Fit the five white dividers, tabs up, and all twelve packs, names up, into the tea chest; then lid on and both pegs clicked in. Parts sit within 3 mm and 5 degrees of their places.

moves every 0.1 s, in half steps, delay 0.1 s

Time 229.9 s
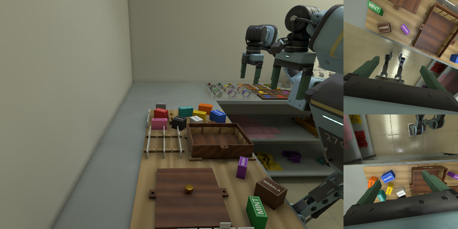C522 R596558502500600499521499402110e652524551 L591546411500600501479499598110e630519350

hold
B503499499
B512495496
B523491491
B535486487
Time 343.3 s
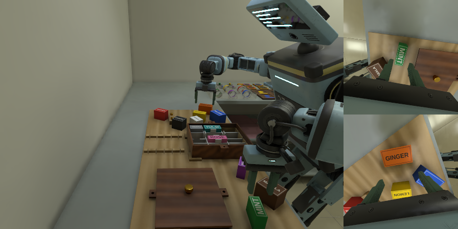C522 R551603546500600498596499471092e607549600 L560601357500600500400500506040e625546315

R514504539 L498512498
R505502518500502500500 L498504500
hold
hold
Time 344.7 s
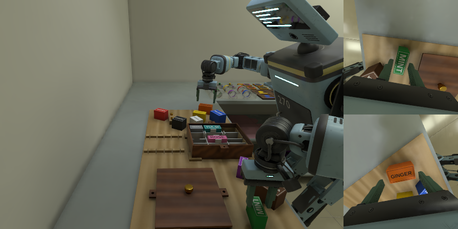C522 R554604556500600499594500467092e616548603 L560611356500600500400500506040e625548315

L500514500
L500508500500500500497
hold
L498500500500500500497
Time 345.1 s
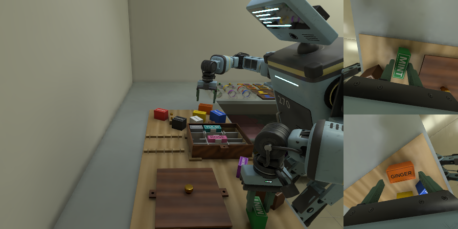C522 R554604556500600499594500467092e616548603 L560614356500600500400500506034e624548315

hold
L500500500500500500497
hold
L500498500500500500497
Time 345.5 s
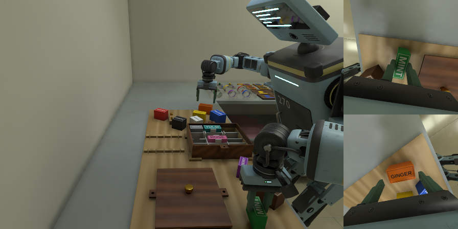C522 R554604556500600499594500467092e616548603 L560614356500600500400500506029e624549315

L500488500
L500474500
L500450504500502500500
L497432516500508500500
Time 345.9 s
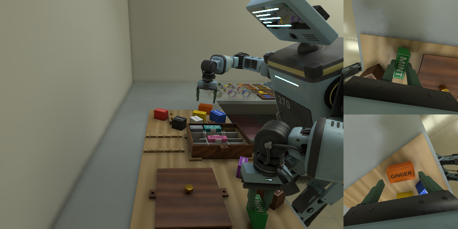C522 R554604556500600499594500467092e616548603 L560611356500600500400500506029e624548315

L490420542500520500500e465476510
L483424569500530500500e441472519
L480440595500542500500
L483462611500550500500
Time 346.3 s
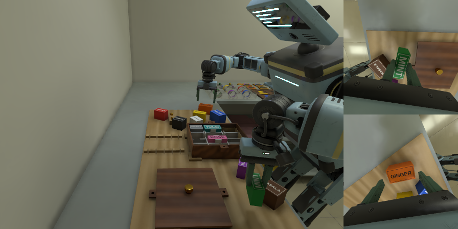C522 R554604556500600499594500467092e616548603 L558596364500600500402500519029e618544317

R500500500 L489482620500554500500
L494498622500554500500
L502504622500556498500e411490560
L508504623500556500500e415486568
